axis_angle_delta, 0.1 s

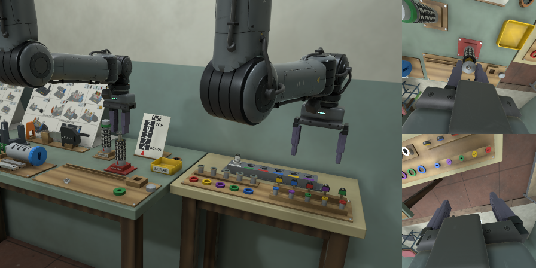R 394 -345 993, 0 0 -100, 0 -100 0, 94. L 419 286 949, 0 0 -100, 5 -100 0, 32. Base. Camera -416 -399 1244, 87 40 -27, 43 -90 5

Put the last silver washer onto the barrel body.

right position: 0.0 0.0 0.0
left position: 0.0 0.0 -0.7; rotation: 0.32 -0.95 0.07 0.1; gripper: 0.0
base: 0.0 0.0 0.0
